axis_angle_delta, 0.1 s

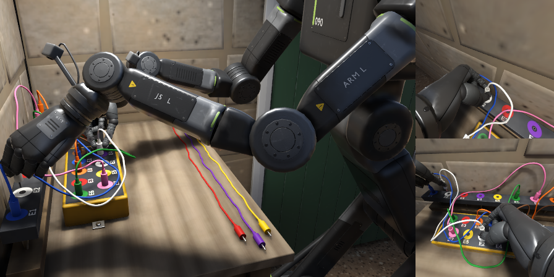R 562 -75 103, 3 60 -80, 100 -4 0, 2, tips 15 35 124, 15 60 126, 7 44 65, -10 42 57, -22 41 52. L 678 119 152, 51 -32 -80, -54 -84 0, 1, tips 15 -36 124, 16 -59 125, 7 -45 63, -10 -43 56, -22 -41 51. Base. Camera 465 724 460, -18 -90 -41, -98 19 2

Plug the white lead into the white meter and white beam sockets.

right position: -0.1 0.0 -0.5; rotation: 0.99 -0.13 0.00 1.0; gripper: 0.0; thumb: 0.1 0.7 -0.2; index: 0.1 -0.9 -0.2; middle: 0.0 0.0 0.0; ring: 0.0 0.0 0.0; little: 0.0 0.0 0.0
left position: 0.0 -0.1 -0.5; rotation: -0.86 -0.51 0.00 0.7; gripper: 0.0; thumb: 0.2 -1.4 -0.5; index: 0.2 1.4 -0.5; ring: 0.0 0.0 0.0; little: 0.1 0.0 0.0
base: 0.0 0.0 0.0
